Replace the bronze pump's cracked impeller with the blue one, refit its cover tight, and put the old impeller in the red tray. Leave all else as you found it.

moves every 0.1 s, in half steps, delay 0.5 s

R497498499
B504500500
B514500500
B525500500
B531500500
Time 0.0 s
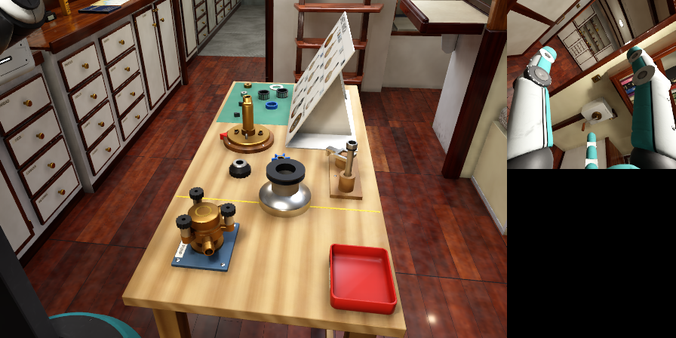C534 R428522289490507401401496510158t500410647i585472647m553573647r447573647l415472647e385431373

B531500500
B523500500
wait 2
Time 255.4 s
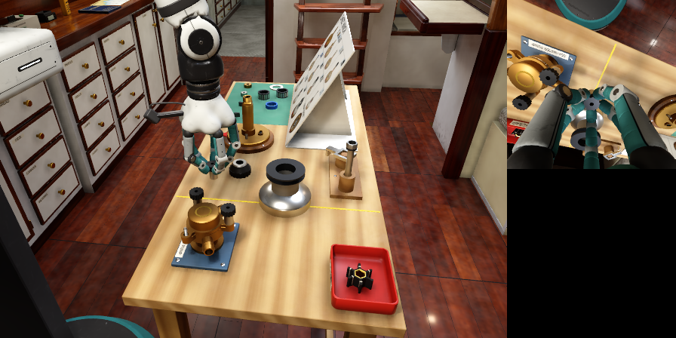C534 R475602410501600501560499580022t500483646i517494646m512516647r488516647l482494646e428449398

R481510426498418501500
R483518438497414499500
R486522454499420498500
R491524471500438500500
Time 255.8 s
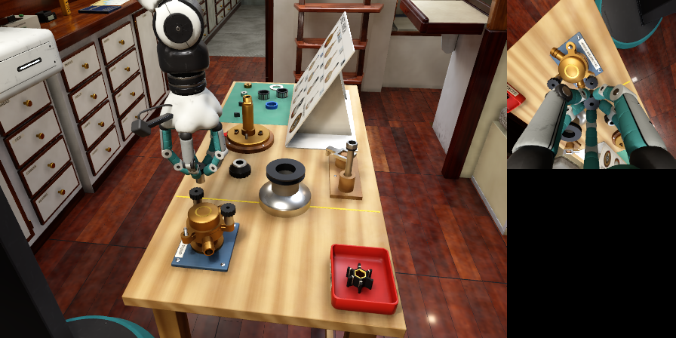C534 R470594392500600501493499600022t500483646i517494646m512516647r488516647l482494646e421442386

R495518485498460501500
R496508495497482499500
R497500499
hold
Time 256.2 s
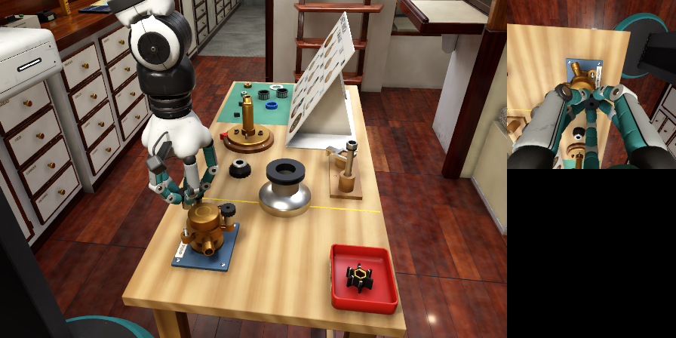C534 R467598377500600501436500577022t500483646i517494646m512516647r488516647l482494646e423443379

hold
hold
Rt500508496i490504495m491489493l511505494
hold
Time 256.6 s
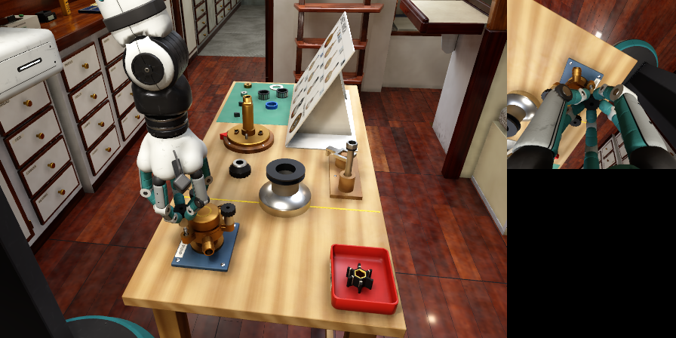C534 R466601374500600500419500558022t500483646i517494646m512516647r488516647l482494646e425445378

hold
R497504499
R499508498
R499510498
R497510499
R497508499
R497504499
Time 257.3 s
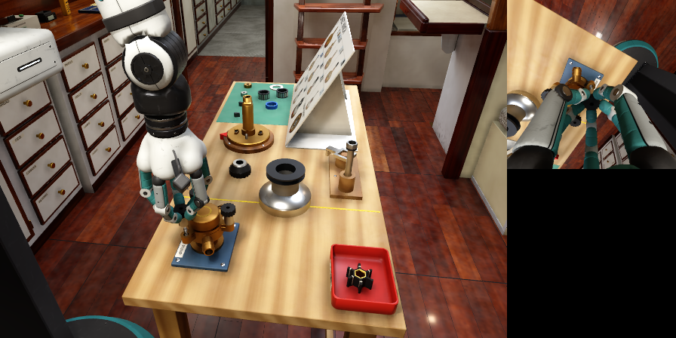C534 R466601374500600500419500558022t500482646i517494646m512516647r488516647l482495646e425445378

R497502499
hold
hold
R496502499
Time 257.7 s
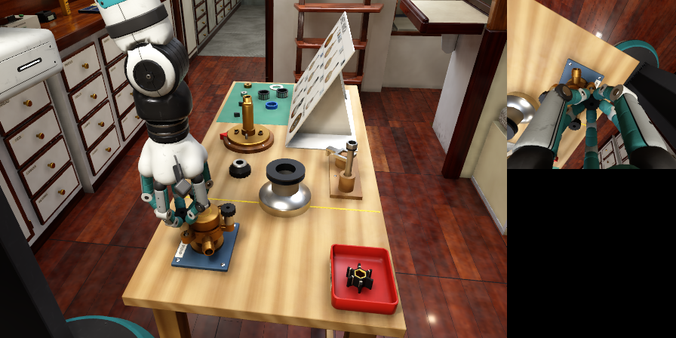C534 R467604374500600500419500558022t500482646i517494646m512516647r488516647l482495646e427447378

R496506499
R497508499
R497508499502508499500
R496504499502544499500
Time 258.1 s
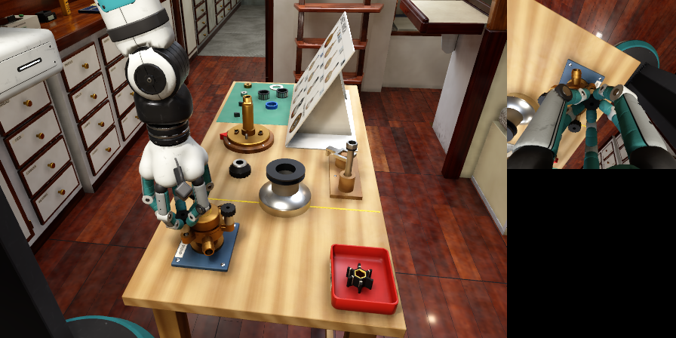C534 R467605374500600500419500558022t500482646i517494646m512516647r488516647l482495646e428447378

R496500501500584500500
R496500501501602502500l512503494
R496500501501606502500
R496500501500606500500
